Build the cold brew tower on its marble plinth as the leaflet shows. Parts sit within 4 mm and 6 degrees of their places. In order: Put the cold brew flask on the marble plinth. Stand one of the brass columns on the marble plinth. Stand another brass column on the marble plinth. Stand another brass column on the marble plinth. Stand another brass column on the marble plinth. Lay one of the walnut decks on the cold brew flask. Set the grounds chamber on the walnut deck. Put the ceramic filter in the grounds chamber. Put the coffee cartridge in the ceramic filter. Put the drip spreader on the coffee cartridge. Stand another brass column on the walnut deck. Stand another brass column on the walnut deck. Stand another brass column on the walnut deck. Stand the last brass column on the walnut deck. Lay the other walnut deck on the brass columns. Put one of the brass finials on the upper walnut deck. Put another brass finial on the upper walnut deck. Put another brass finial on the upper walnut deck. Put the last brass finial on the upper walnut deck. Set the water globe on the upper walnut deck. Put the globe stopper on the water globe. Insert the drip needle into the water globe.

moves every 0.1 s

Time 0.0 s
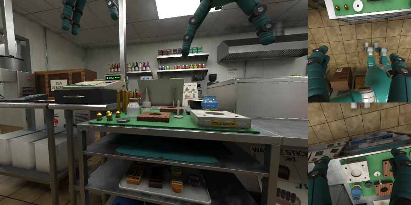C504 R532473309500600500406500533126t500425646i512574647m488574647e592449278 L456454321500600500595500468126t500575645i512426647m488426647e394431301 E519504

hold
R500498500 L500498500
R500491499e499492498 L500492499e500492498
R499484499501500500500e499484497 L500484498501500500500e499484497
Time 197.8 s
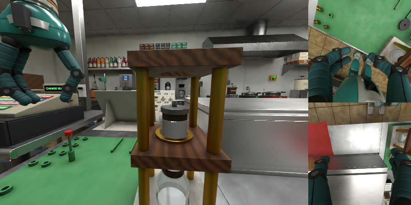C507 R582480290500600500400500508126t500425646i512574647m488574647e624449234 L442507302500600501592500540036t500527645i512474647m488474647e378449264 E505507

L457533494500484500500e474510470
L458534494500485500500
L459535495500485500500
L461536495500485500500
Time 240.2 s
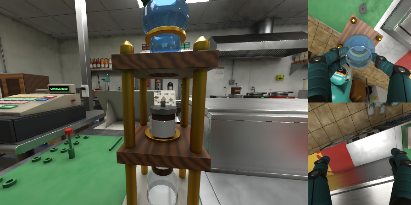C507 R597481259500600500408500540126t500425646i512574647m488574647e619449192 L502462304501600500592499540044t500530645i512469646m488469646e430424297 E524507

L500500499
L500502500500500501500
L500504501
L499505501500500501500
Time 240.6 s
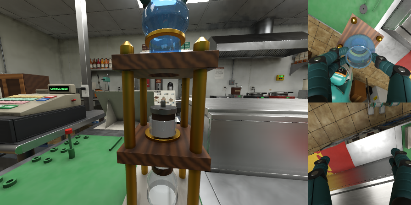C507 R597481259500600500408500540126t500425646i512574647m488574647e619449192 L502463304500600500592500540044t500530645i512469646m488469646e430424297 E524507

L499505500
L499505500
L500505500
L500505500
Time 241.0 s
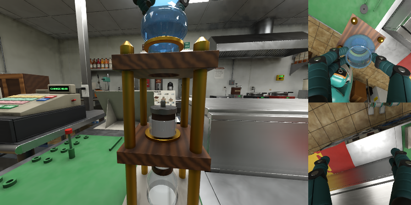C507 R597481259500600500408500540126t500425646i512574647m488574647e619449192 L501465304500600500592500540044t500530645i512469646m488469646e430425298 E524507

L500505500
L500505500
L500505500
L500505500
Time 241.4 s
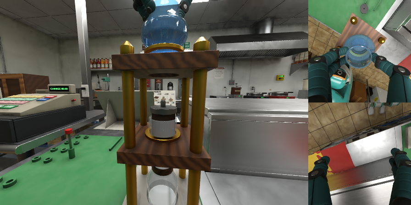C507 R597481259500600500408500540126t500425646i512574647m488574647e619449192 L501468304500600500592500540044t500530645i512469646m488469646e429426298 E524507

L500505500
L500505500
L500504500
L500504500i500522493
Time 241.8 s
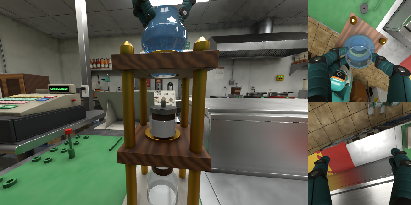C507 R597481259500600500408500540126t500425646i512574647m488574647e619449192 L501470304500600500592500540044t500530645i512469646m488469646e429427299 E524507

L500505500
L500505500
L500503500
hold
